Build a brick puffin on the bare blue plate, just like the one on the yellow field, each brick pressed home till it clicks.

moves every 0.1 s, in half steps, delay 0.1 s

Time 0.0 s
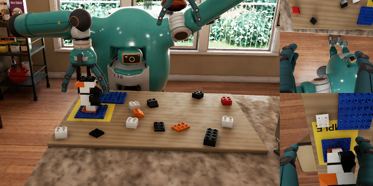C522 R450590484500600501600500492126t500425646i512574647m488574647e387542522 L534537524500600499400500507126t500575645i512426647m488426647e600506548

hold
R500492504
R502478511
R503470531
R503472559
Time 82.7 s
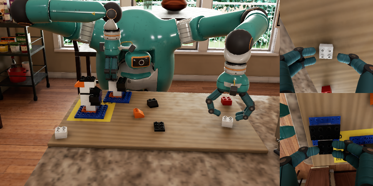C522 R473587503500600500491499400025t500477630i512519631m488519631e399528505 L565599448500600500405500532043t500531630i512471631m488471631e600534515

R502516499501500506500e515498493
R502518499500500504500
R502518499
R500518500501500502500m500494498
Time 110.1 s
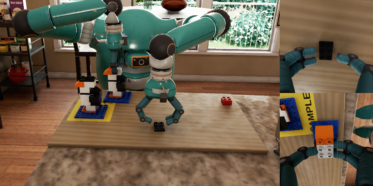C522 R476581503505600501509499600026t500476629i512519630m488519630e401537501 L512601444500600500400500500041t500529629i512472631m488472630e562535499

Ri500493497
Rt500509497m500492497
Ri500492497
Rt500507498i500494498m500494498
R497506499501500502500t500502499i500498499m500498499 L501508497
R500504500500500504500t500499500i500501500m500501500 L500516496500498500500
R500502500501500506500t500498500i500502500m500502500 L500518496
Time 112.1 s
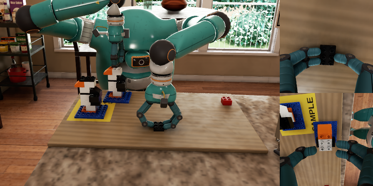C522 R476574503500600501509499600038t500472630i512527631m488527631e404533501 L512605443500600500400500499026t500524629i512481630m488481630e562537498

R448470468t500488512i500515514m500515514e451470532 L476438533500474500500t500496499i500503499m500503499
R422474452t500489513m500511512e432480542 L459430560500456500500i500504499
R404476442i500504505e427498542 L447432582502440499500t500495498m500504499
R399478437i500501502 L440440590502430499500t500494498i500505499m500505499
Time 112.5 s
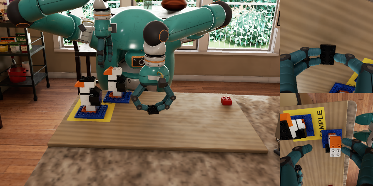C522 R463568495500600501509499600067t500458642i512543644m488543644e395529507 L506591452500600500403499474025t500524630i512482630m488482630e563528501

R398482436498500501500t500499501e440494548 L439452596503424501500e496468512
R403484440e451488546 L437452597503420501500e482440528
R415486449t500499500 L437452597503418501500
R430490458497500502500 L433444597500418500500
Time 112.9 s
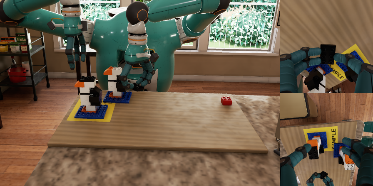C522 R442564482501600501509499600070t500456645i512543645m488543645e382529517 L493580473499600500432499426025t500524630i512482631m488482631e561517505

R453508472 L437458597503426501500
R473512483 L438458594501434502500i500504498
R489510493 L448470583503448501500t500495497
L455486569502462499500m500504498e462464530
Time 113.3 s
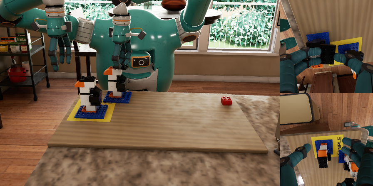C522 R433565477500600500509500600070t500456645i512543645m488543645e378530520 L479571494497600499478498402025t500524630i512482631m488482631e553502514

L474508539500480500500
R502500499 L489522513501492502500
L500520500
hold
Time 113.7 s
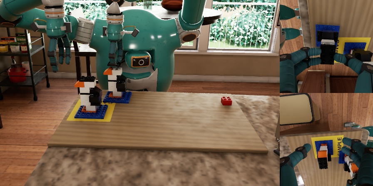C522 R433565477500600500509500600070t500456645i512543645m488543645e378530520 L475573501497600499491499400025t500524630i512482631m488482631e548498518

hold
hold
L500504500500500496500
L499508498499500491500
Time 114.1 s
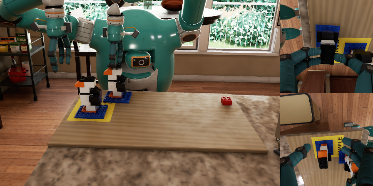C522 R433565477500600500509500600070t500456645i512543645m488543645e378530520 L475574501498600499491499400025t500524630i512482631m488482631e547498517

L497506499500500493500
L498504501
L501504502
L502506499
